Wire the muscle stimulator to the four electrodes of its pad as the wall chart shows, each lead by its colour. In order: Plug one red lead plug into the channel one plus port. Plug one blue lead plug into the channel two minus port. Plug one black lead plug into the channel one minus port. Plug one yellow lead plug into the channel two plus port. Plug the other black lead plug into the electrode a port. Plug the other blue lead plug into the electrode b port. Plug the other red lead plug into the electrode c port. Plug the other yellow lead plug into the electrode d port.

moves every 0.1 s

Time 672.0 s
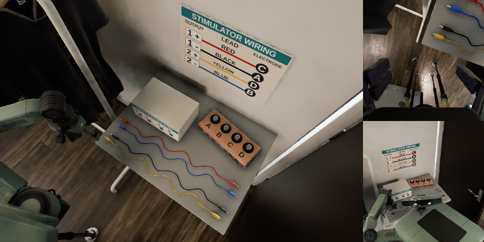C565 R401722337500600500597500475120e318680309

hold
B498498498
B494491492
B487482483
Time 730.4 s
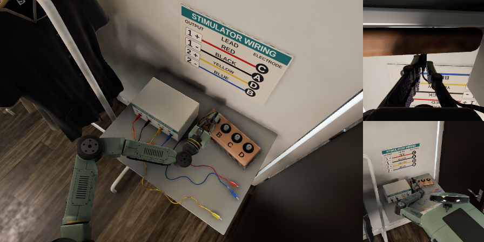C565 R539737365560498580420500560011e416711318

hold
R500507501
R500503501
R500500501
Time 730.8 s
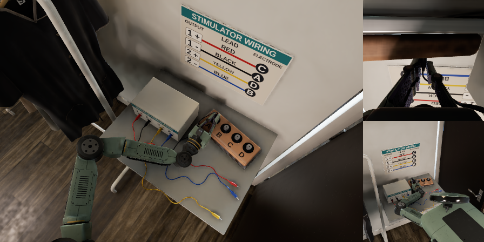C565 R539738365560498580420500560011e416711318

R500499500
R500498500
hold
hold
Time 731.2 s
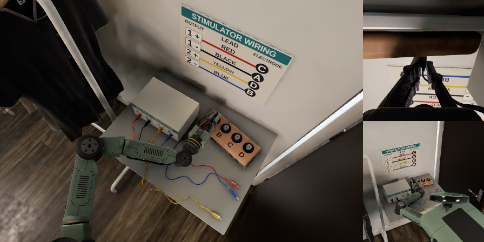C565 R539738365560500580420500560011e416710318

R500498500500500500517
hold
hold
hold
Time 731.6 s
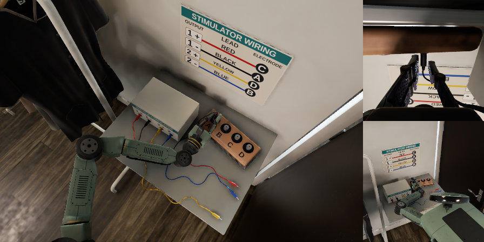C565 R539737365560500580420500560023e416710318

hold
hold
R495500494
R488498484
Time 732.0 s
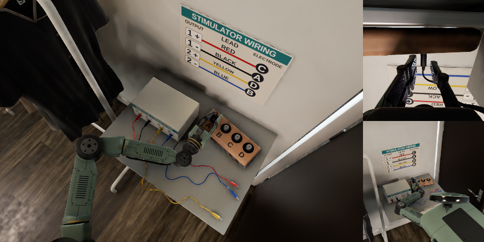C565 R539737365560500580420500560028e415710318

R482493477497499500500
R482489476493499500500
R485488481488499500500
R489489486483498500500
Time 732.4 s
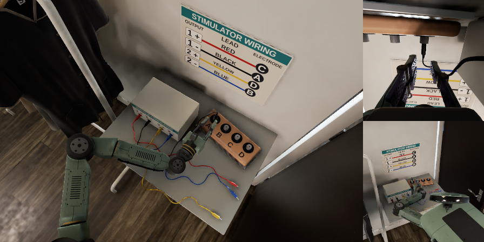C565 R532734356560508580420506559028e409705317

R492488490481498500500e492477495
R494487492480498500500e493474494
R495485493480497500500e494475494
R496484494480497500500
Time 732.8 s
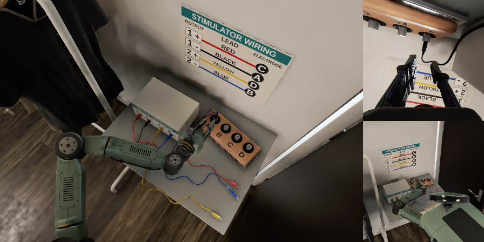C565 R529728352557529577418522553028e405696315

R497483494480497500500
R497483494480498500500
R499482492480498500500e501491497
R501483489480497501500e506503502
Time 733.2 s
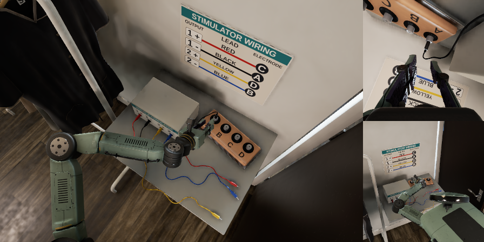C565 R528721349555549568416536542028e404689313

R504486484480497501500
R506488481481497501500
R507489479481497501500
R508493477481497501500
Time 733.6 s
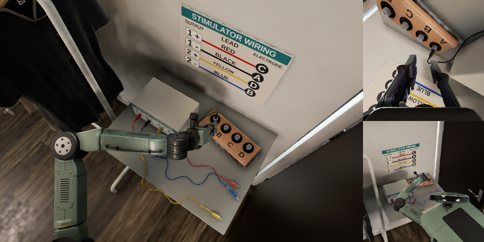C565 R530715342552567553415544527028e409689313

R510496475481496502500
R511498473481496502500
R512499471481496502500
R513501470481495502500
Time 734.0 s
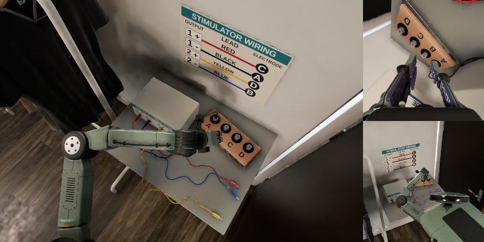C565 R535714331548580536413548509028e418689313

R515502468481494503500e527497497
R516504466481494504500e528497496
R517506463482493505500
R517508462483492505500
